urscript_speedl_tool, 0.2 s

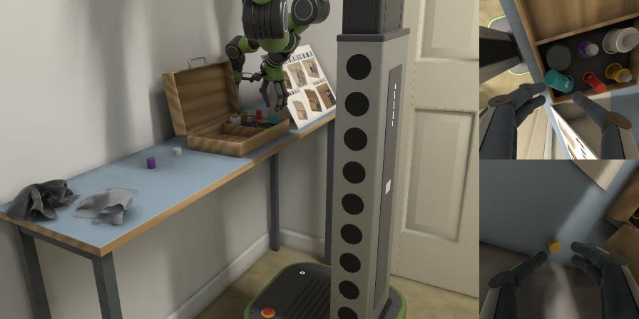R -48 386 1770, -13 97 -20, 3 -20 -98, 35, tips 0 -27 145, 12 26 146, -12 26 147. L 104 333 1514, 3 100 8, -60 -5 80, 40, tips 0 29 145, 12 -28 146, -12 -28 147. Base. Camera 443, -1 33 94, 100 4 0

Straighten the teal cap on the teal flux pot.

speedl(in_tool([0.000, 0.000, 0.000, 0.00, 0.00, 0.00]), a=5) # right
rq_move(184) # right
set_thumb([0.000, 0.000, 0.000]) # right
set_index([0.000, 0.000, 0.000]) # right
set_middle([0.000, 0.000, 0.000]) # right
speedl(in_tool([0.003, -0.010, 0.019, -0.15, -0.21, -0.55]), a=5) # left
rq_move(174) # left
set_thumb([0.000, 0.000, 0.000]) # left
set_index([0.000, 0.000, 0.000]) # left
set_middle([0.000, 0.000, 0.000]) # left
set_base([0.000, 0.000, 0.00])
